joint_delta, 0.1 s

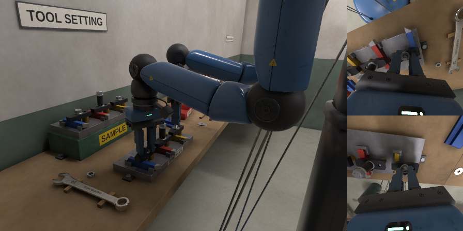R joints -30 -2 108 0 -106 -166, 372 -45 92, 0 0 -100, 28 -96 0, 18. L joints -11 -9 111 0 -101 -19, 371 156 72, 1 -1 -100, 51 86 0, 24. Torso joints 826. Base. Camera 50 645 375, 41 -85 -33, -90 -44 3

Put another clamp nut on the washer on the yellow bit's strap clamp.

R500500500500500500492 L500503495499497500515 B500500500
